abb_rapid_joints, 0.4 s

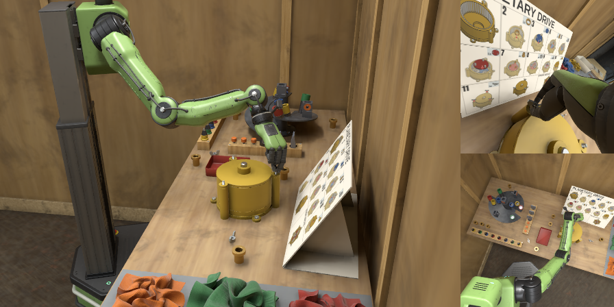R joints 31 37 72 -88 60, 545 -545 145, 0 0 -100, 25 -97 0, 4, tips 15 34 124, 15 62 125, 7 45 63, -11 44 56. Torso joints 739. Base. Camera 206 -1721 782, 15 89 -44, 98 -18 -2
MoveAbsJ [30.9,37.4,71.6,-88.0,60.2], vmax, fine, tool0;
g_MoveTo 3.8;
Set_thumb [14.8,34.3,124.2];
Set_index [15.3,61.6,125.4];
Set_middle [6.9,44.6,62.7];
Set_ring [-10.7,43.7,55.5];
Set_torso [739.4];
Set_base [0.0,0.0,0.0];

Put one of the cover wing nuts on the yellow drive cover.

MoveAbsJ [30.5,37.3,71.1,-86.9,60.1], vmax, fine, tool0;
g_MoveTo 0.0;
Set_thumb [16.0,46.1,120.3];
Set_index [17.2,50.2,121.6];
Set_ring [-10.3,43.0,56.0];
